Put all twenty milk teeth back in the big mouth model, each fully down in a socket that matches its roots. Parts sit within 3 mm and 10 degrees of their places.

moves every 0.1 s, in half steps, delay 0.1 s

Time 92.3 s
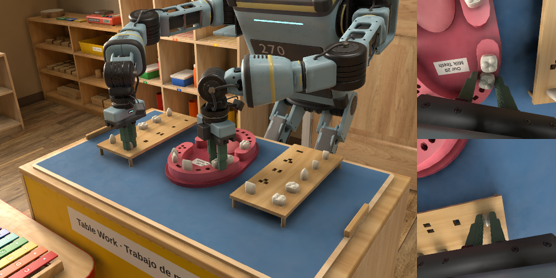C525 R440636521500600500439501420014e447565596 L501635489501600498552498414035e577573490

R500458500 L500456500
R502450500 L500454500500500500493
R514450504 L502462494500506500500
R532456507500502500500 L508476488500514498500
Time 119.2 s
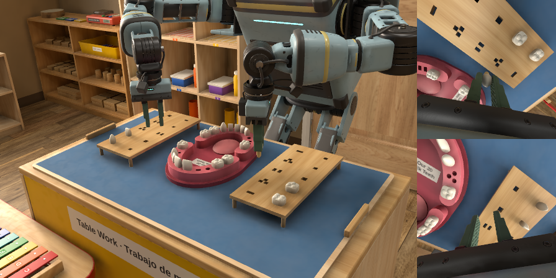C525 R454624532500600500403500475027e441553607 L522618479501600500486500401018e598563481

R439502536500440500500 L417500521498462502500e421496523
R439504538500440500500 L417502521498462502500e419494529
R441508536500442502500 L419504521500462502500
R443512534500448502500 L425510521500464500500
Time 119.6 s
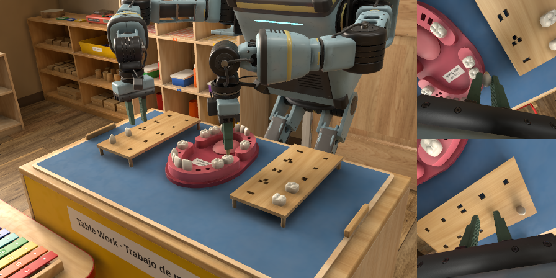C525 R441625540500600499424500435027e438555617 L503618484500600500515500401018e580563487

R459516525500460500500 L444514514498474500500
R475514515500474500500 L466510509498484502500
R488508506500486500500 L484506505
hold
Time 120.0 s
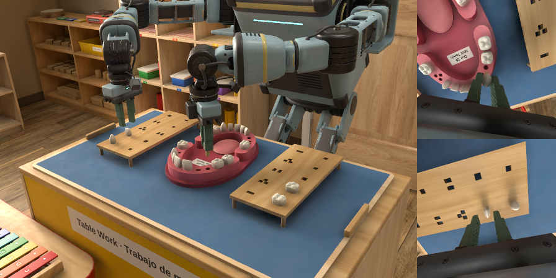C525 R434628544500600499440500420027e436557620 L495621486500600499529499404018e572564492

L500500500500500500500
hold
R500500500
R500508500 L500514498
R500518500500502502500 L500532498502500498500
R500526500 L500544500
